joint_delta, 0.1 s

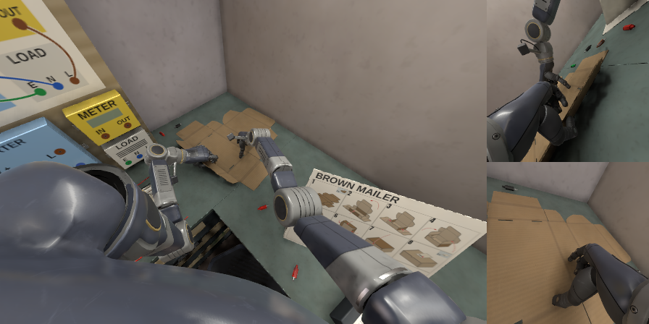R joints -39 60 14 15 0 -36 4, 588 230 16, -11 22 -97, 88 48 1, 55, tips 16 -2 124, 16 93 126, 6 44 73, -10 41 65, -21 40 58. L joints 51 11 -7 85 59 -92 -94, 439 317 37, 34 -17 -92, -56 76 -34, 11, tips 18 -28 107, 18 -65 108, 6 -43 74, -10 -41 66, -21 -39 60. Torso joints 614. Base. Head 20 55. Camera 97 26 664, 53 20 -82, 35 -94 0

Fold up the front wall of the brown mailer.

R500498499476498518500499t499501500i499501500m500500499r500500500l500500499 L482504498513508536549497t498497498i499501500m500500500r500500500l500500500 B500500500
